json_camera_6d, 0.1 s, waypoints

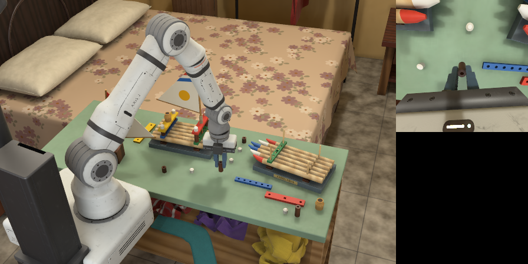R 81 113 1689, 6 80 60, 97 10 -22, 16. Camera 1154, -6 -80 -59
{"arm": {"position": [0.081, 0.113, 1.689], "rotation": [0.234, -0.592, 0.771, 0.971, 0.097, -0.220], "gripper": 0.016}}

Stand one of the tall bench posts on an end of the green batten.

{"arm": {"position": [0.165, 0.049, 1.648], "rotation": [0.130, -0.599, 0.790, 0.990, 0.036, -0.136], "gripper": 0.000}}
